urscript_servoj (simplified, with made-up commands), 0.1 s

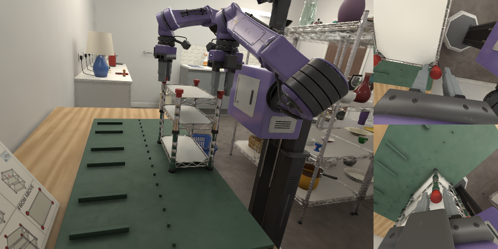R joints 158 4 39 88 10 -92 98, 464 -43 290, 0 0 -100, -52 -86 0, 34. L joints 111 59 112 130 3 -145 -126, 306 183 289, 0 0 -100, -99 -11 0, 34. Torso joints 672. Base. Camera 557 860 407, -21 -93 -32, -98 19 10
right: servoj([2.7499, 0.0716, 0.6744, 1.5388, 0.1750, -1.5987, 1.7079])
right: rq_move(164)
left: servoj([1.9340, 1.0221, 1.9482, 2.2608, 0.0550, -2.5298, -2.1993])
left: rq_move(163)
set_torso([0.672])
set_base([0.000, 0.000, 0.0000])

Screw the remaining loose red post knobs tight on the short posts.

right: servoj([2.6541, 0.1730, 0.8122, 1.5371, 0.0338, -1.6602, 1.2771])
left: servoj([2.0840, 1.0460, 1.7920, 2.2612, -0.0032, -2.4148, -1.7653])
set_base([0.000, 0.000, -0.0002])
